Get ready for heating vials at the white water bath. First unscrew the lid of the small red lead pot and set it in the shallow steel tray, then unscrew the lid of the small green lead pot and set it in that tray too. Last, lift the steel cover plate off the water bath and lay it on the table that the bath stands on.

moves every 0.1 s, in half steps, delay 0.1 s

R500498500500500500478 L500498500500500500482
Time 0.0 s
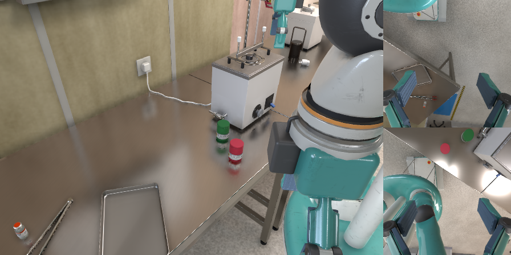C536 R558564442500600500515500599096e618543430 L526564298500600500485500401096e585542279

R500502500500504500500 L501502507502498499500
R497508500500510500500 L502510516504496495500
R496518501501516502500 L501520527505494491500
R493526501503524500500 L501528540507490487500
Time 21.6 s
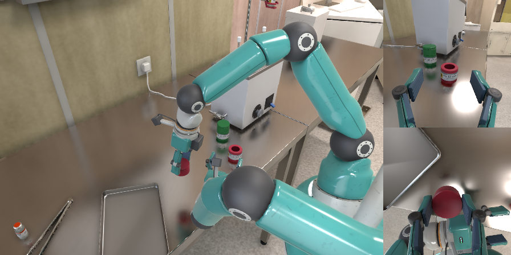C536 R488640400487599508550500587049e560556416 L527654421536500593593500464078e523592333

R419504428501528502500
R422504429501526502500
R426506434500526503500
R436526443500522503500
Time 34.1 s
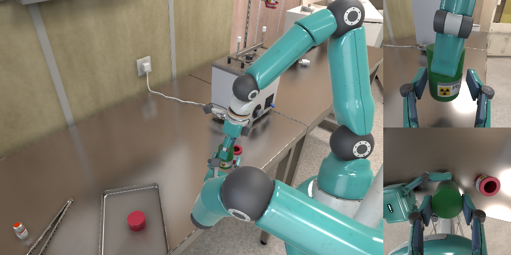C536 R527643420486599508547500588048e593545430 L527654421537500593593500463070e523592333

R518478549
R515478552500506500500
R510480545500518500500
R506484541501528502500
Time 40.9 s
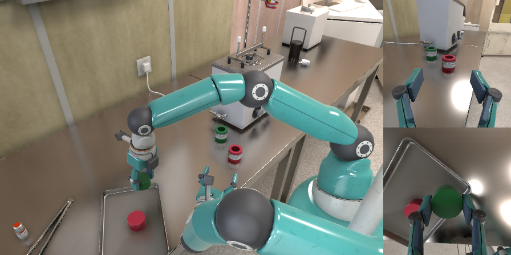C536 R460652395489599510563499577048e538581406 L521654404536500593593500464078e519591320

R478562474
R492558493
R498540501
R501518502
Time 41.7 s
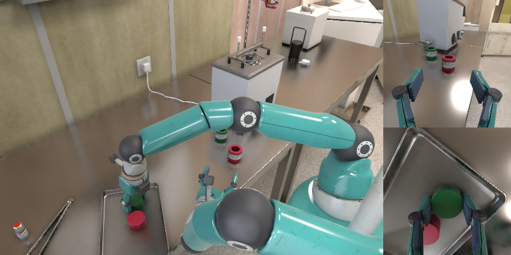C536 R455668390488599510565500576051e531596399 L521654404537500593593500463078e519591320

hold
hold
hold
hold
R502480499
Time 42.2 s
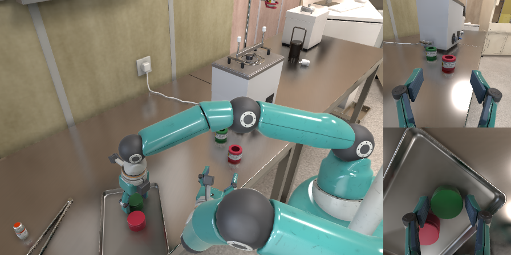C536 R455668390488599510565500576061e531596399 L521654404537500593593500463078e519591320

R502460499
R502434499499504506500
R504416502499512511475
R517404515497518515500
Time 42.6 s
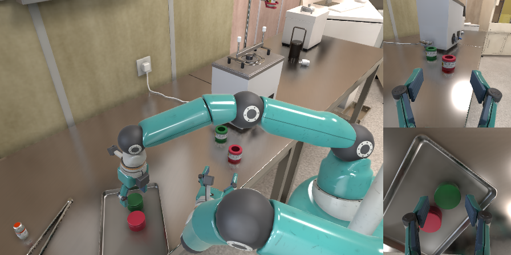C536 R455660390487599510566501575061e532592399 L521654404537500593593500463078e519591320

R533406530496522518500
R551422549498524520500
R565440561498522520500
R573450568496520518500
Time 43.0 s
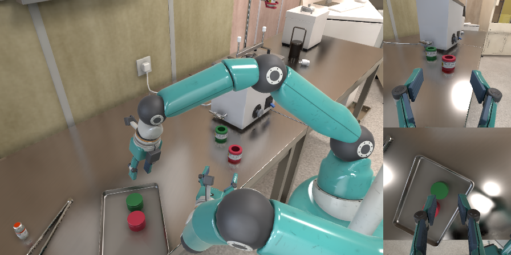C536 R461641396475596511576512564036e544571407 L521654404537499593593500463078e519591320

R575452568497520515500
R575452568497522515500
R575452568496522518500
R575454568496522518500
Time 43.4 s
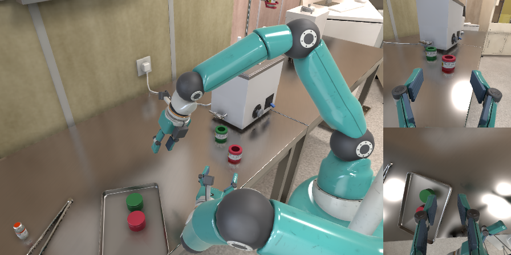C536 R479630413462592514583527549036e564554420 L521654404537499593593500463078e519591320

R574454569498520517500
R573452568498520517500
R573452568497522515500
R574452569497522515500
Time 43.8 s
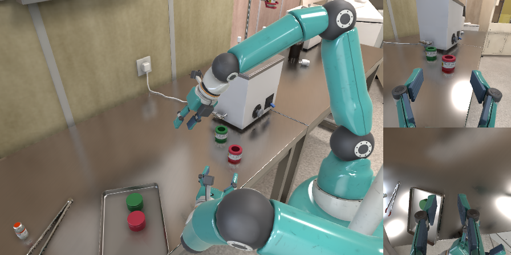C536 R495620427452586518585540535036e587546428 L521654404537499593593500463078e519591320

R573452568498522517500
R573452568498522517500
R574452569496522518500
R574452569496522518500
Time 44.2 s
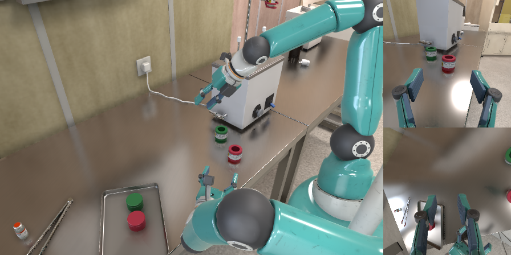C536 R511610442445580525583552520036e610543431 L521654404537499593593500463078e519591320

R574452569498522517500
R573452568498522517500
R571450569498522517500
R574452569498522517500
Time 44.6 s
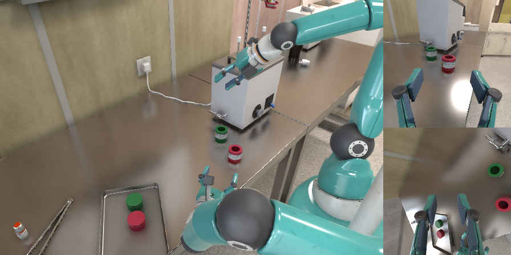C536 R527600457439572532577564505036e631544427 L521654404537500593593500463078e519591320

R574452569496522518500
R574452569496522518500
R572454570498520517500
R565466568498520517500
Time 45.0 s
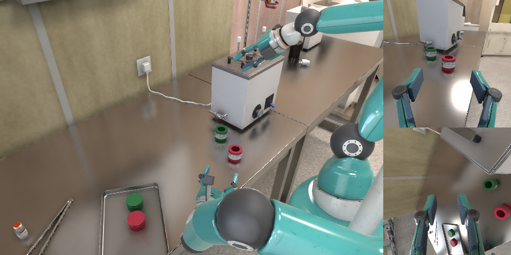C536 R543590472435564541567574492036e643545414 L521654404537500593593500463078e519591320

R560474565497520515500
R557480564498518514500
R553488565498516514500
R551494566498518514500
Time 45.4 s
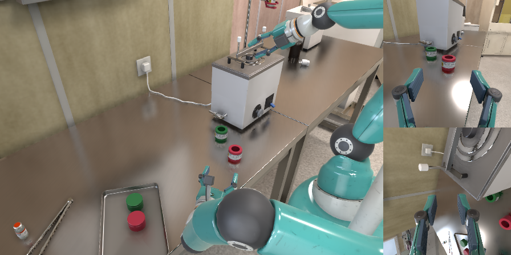C536 R557585486434557549556581481036e638542400 L521654404537500593593500463078e519591320

R553504575498520517500
R558512584498522520500
R555516587499520518500
R548518579499518516500
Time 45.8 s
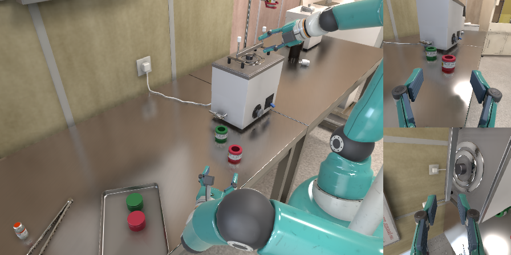C536 R569586503435550557542586472036e623539400 L521654404537500593593500463078e519591320

R537516557499514511500
R525510539499510508500
R513504520
hold
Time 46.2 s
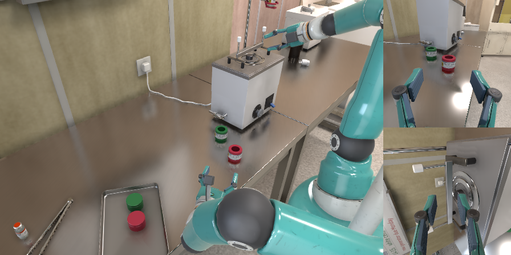C536 R575590514436546562533589468036e616538410 L521654404537500593593500463078e519591320

R502498499500502500500
hold
R499498498
R491504505
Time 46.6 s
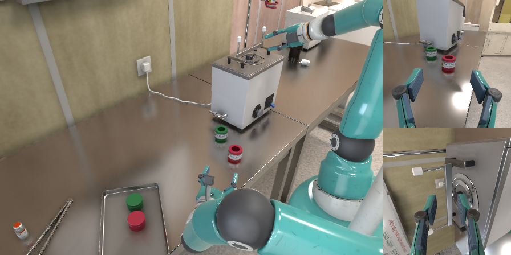C536 R576590514437545563532589468036e616538410 L521654404537500593593500463078e519591320

R479510512
R466516519
R457524523
R458524525
